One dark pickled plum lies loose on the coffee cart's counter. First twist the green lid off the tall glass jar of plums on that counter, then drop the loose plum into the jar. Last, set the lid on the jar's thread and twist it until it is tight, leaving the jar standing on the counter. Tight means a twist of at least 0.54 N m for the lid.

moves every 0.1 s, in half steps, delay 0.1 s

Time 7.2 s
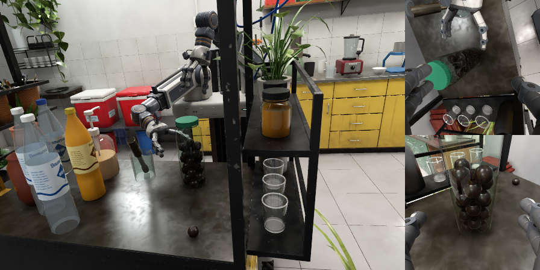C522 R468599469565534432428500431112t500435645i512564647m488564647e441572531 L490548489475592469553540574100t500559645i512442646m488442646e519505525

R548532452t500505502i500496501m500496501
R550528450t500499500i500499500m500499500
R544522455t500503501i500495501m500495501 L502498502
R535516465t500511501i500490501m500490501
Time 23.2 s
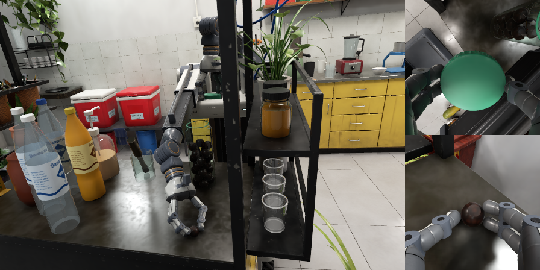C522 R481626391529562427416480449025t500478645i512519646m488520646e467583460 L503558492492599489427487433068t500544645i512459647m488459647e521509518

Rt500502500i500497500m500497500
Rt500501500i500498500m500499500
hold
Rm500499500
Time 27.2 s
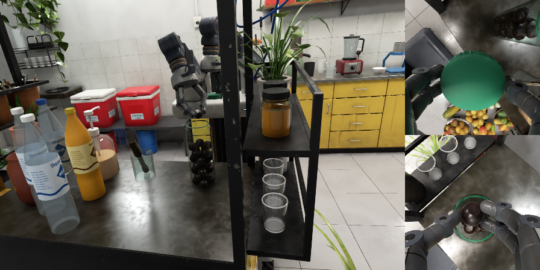C522 R490561454529586458418500443023t500478646i512518647m488518646e475517503 L503558492492599489427487433068t500544645i512459647m488459647e521509518

R502494502t500496500i500504500m500504500
R498490504498500500500t500495500i500505500m500505500
R487482513494498496500t500489500i500513500m500513500
R472478524491496489500t500482500i500520500m500520500
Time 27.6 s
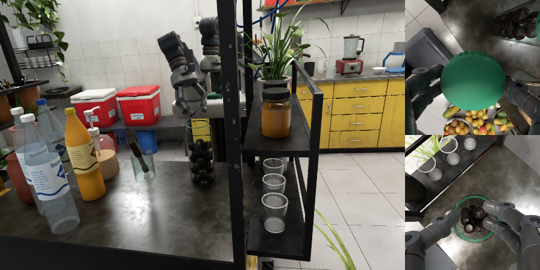C522 R489559455531585457418500443034t500472646i512524647m488523646e473516504 L503558492492599489427487433068t500544645i512459647m488459647e521509518

R449486536488496481500t500476500i500526500m500526500
R432502543484496473500t500473500i500528500m500528500
R430532542484496471500t500478500i500524500m500525500
R443558537484498473500t500485499
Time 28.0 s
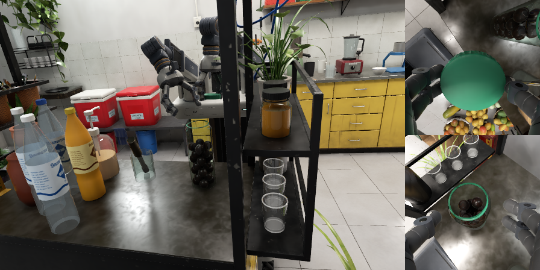C522 R479559461544575450420507440086t500447646i512551647m488550647e462519513 L503558492492599489427487433068t500544645i512459647m488459647e521509518

R462580527486500477500i500508499
R480590518488500479500 L498498498
R495594512487500483500t500499500 L492498475502498498500
R503594506487502485500 L482498446504496496500
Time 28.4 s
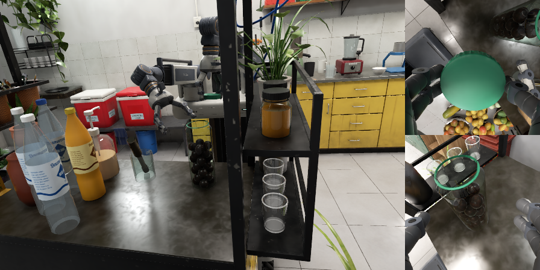C522 R472576466556561444422514439108t500437645i512562647m488562647e449538522 L503558491492599489427487433068t500544645i512459647m488459647e520509517

R510596503487500487500 L474500422506494497500
R518594497485498489500 L471500411508494497500
R529588488479494492500 L470500405508492495500
R540578479472490496500 L470500403508492495500
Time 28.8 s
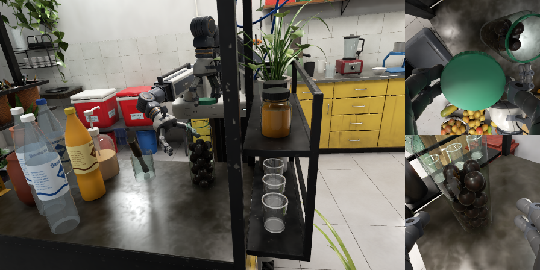C522 R475595466561549438424515437108t500437646i512562647m488562647e448560526 L498559475496600494429493430068t500544645i512459647m488459647e514508501

R553556464470488498500 L471500411506494497500
R560534455472490502500 L476500424504494496500
R554518456482494503500 L483498442502494496500
R541512467492496501500 L487498459502496498500
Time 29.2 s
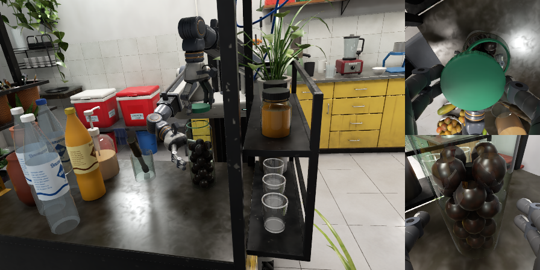C522 R486606458567535434429502429108t500437646i512562647m488562647e453576521 L492559457500600499433499426068t500544645i512459647m488459647e505506480

R522504482 L494498479
hold
hold
hold
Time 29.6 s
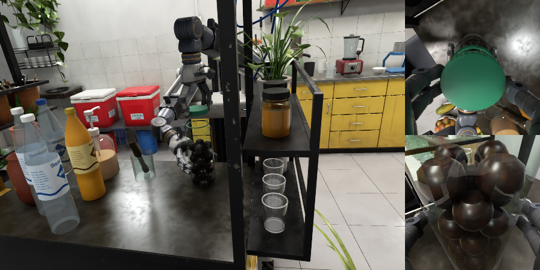C522 R490607454567534435430500428108t500437646i512562647m488562647e456579516 L491559452500600500433500425068t500544645i512459647m488459647e502506473

Rt500505500i500496500m500496500 L500504502
R502498502t500506500i500495500 L500510502
Ri500495500m500496500 L500516504
Ri500495500m500495500 L502518504
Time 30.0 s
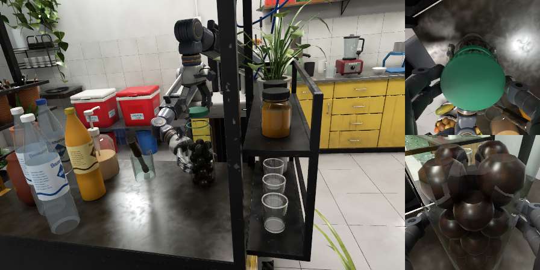C522 R490607454567534435430500428100t500442646i512558647m488558647e456579516 L490562453500600500433500425068t500544645i512459647m488459647e502508474

Ri500495500m500495500 L502518502
Rt500502500i500495500m500495500 L502516502
Rt500502500i500495500m500495500 L500516502
Rt500503500i500495500m500495500 L500514502
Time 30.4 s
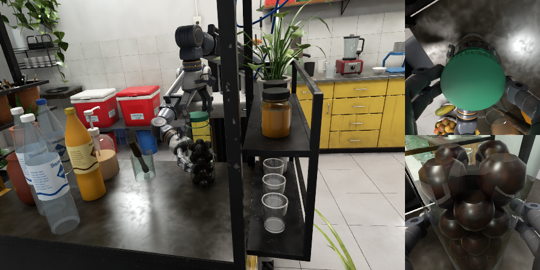C522 R490607454567534435430500428092t500444646i512553646m488553647e456579516 L490566453500600500433500425068t500544645i512459647m488459647e502512474

Rt500503500i500495500m500495500 L502510502
Rt500504500i500499500m500501500 L502510502
Rt500504500m500501500
Rt500504500
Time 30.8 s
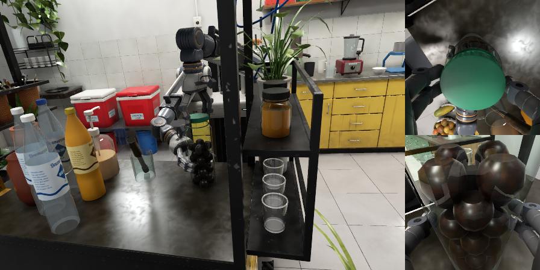C522 R490607454567534435430500428088t500447646i512552646m488553647e456579516 L490566453499600499433499425067t500544645i512459646m488459647e503512474

Rt500503500
Rt500503500i500499500
hold
Rt500502500
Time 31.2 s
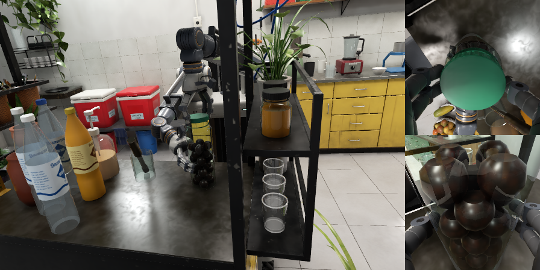C522 R490607454567534435430500428085t500450646i512553646m488553647e456579516 L490566453499600499433498425067t500544645i512459646m488459647e503512475

hold
Rt500499500 L502498500
Rt500507500i500491500m500492500 L502488500
Rt500519498i500482500m500482500 L500486500
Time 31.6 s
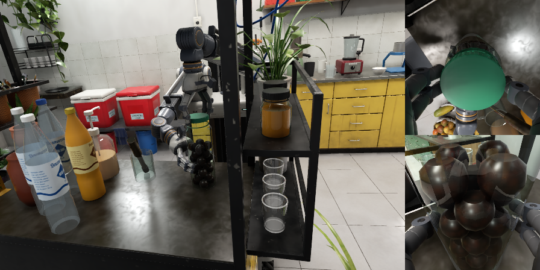C522 R490607454568534435430500428085t500451646i512553646m488553647e456579516 L491566453499600499433499425068t500544645i512459646m488459647e503512475

Rt500531495i500473499m500474499 L500488500
L500500500
Rt500532494i500473498m500474498 L502510500
Rm500475498 L502512502
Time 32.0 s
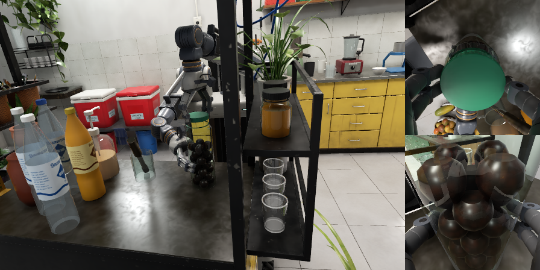C522 R490607454567534435430500428080t500453645i512550647m488550647e456579516 L490565452500600500433500425068t500544645i512459647m488459647e502511474

L502512502
L500512502
hold
hold
